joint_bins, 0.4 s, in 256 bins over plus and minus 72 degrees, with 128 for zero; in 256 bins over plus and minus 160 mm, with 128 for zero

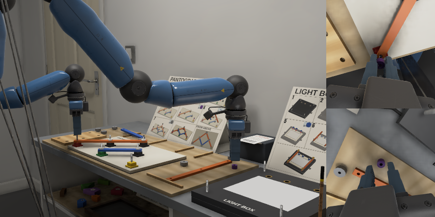R joints 27 31 64 0 -94 19, 560 -455 886, 0 0 -100, -72 -70 0, 28. L joints -24 -16 127 0 -111 -6, 308 116 914, 0 0 -100, -50 -87 0, 17. Torso joints 752. Base. Camera -429 -1256 1248, 64 75 -16, 76 -65 -1

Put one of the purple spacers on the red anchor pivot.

128 128 128 128 128 128 77 128 127 126 128 131 128 1 128 128 128 128
